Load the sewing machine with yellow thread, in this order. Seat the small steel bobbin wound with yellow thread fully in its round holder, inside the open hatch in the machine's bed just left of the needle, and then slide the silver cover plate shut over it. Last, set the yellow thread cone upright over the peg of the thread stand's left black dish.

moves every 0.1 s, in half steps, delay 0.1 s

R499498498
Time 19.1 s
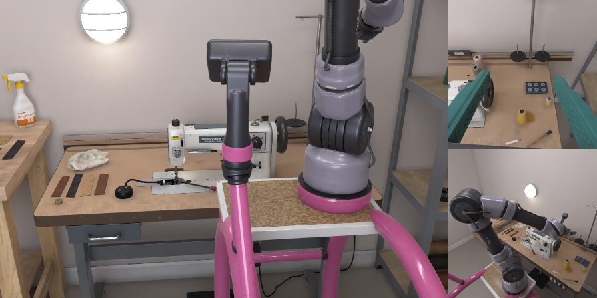C524 R596568613492550586600508505080e554494484

R492500501500498500500
R478504505500496500500
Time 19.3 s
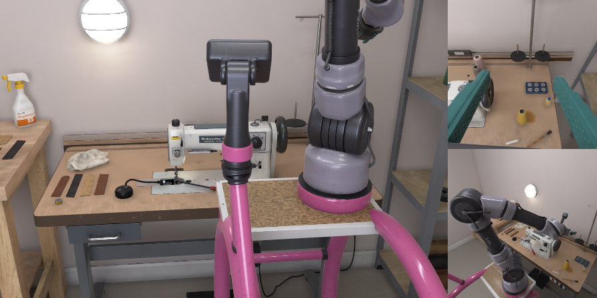C524 R596568613492550586600508505080e554494484

R457512512497490499500
R436518519495486498500
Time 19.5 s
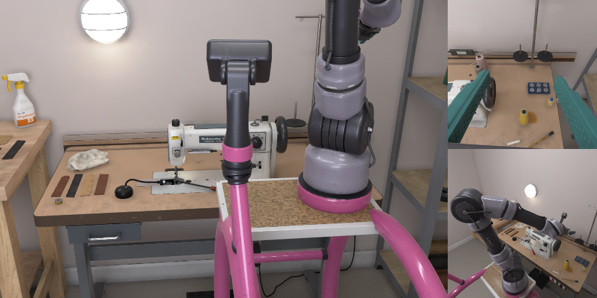C524 R594569614491550586599508506080e554494484

R417524525495480498500
R401530528493476499500
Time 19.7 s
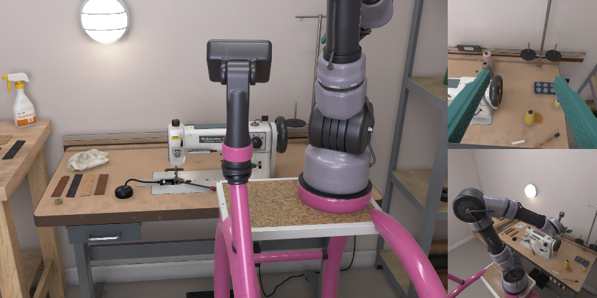C524 R585572617485552584599507513080e556494486

R392534527493476499500
R386534523492476497500
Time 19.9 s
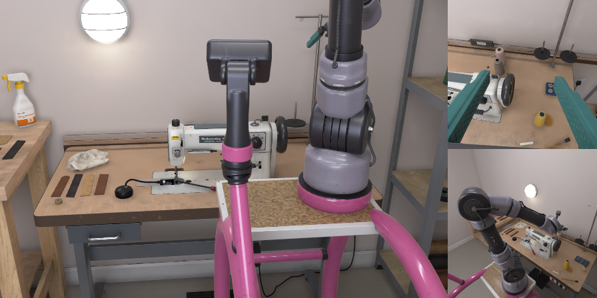C524 R577574619479554582598507520080e558493489

R386534519492476497500
R388536514494476496500
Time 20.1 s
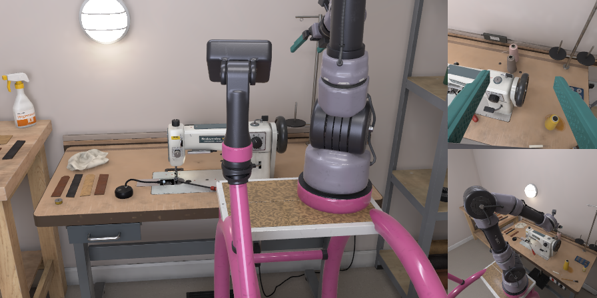C524 R561580623472557577595507530080e560492493

R388538509493476494500
R389538505493476494500
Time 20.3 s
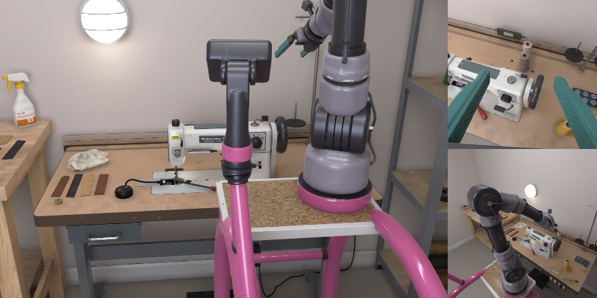C524 R552583624467559574593506536080e562491497

R387540501493478494500
R390540498493478494500
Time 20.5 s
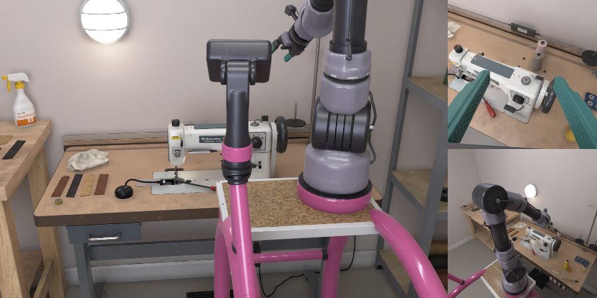C524 R537588625461563568589505546080e563490503

R391540495492478492500
R390542493492480492500
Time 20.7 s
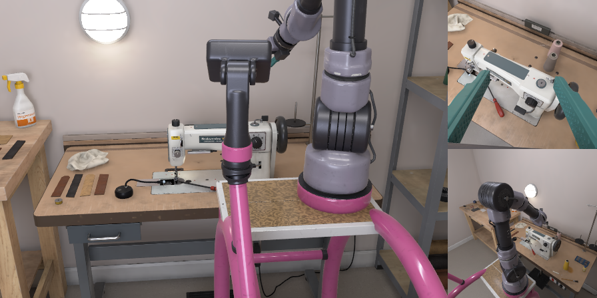C524 R525593625458566563585504553080e565490509

R391542491492482492500
R392542488494482492500
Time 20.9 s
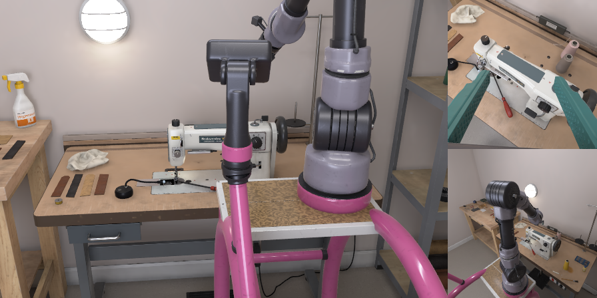C524 R516597625456568559582503557080e565490517

R393542485494482492500
R397544484494484492500
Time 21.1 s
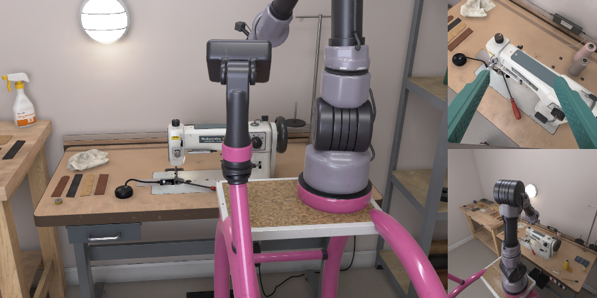C524 R504601624455571554578502563080e565491525

R406542484497486493500
R417538484498488494500
